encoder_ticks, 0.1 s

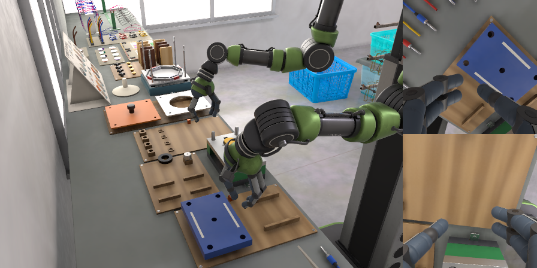R joints 25 1 96 25 -68 138, 495 -363 102, -4 1 -100, -97 -25 4, 56, tips 0 -37 145, 12 36 147, -12 36 147. L joints 1 15 89 33 -80 125, 597 169 166, 0 0 -100, 58 -82 0, 18, tips 0 18 145, 12 -17 146, -12 -17 146. Torso joints 784. Base. Camera 888 746 737, -28 -81 -52, -94 34 -3
2328,2059,3139,2338,1273,3619,56,0,-37,145,12,36,147,-12,36,147,2057,2216,3059,2419,1138,3475,18,0,18,145,12,-17,146,-12,-17,146,784,0,0,2048

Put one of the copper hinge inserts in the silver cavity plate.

2417,2145,2996,2386,1274,3502,56,0,-37,146,12,35,146,-12,36,147,2056,2216,3059,2419,1137,3476,19,0,18,145,12,-17,146,-12,-17,146,784,0,0,2048
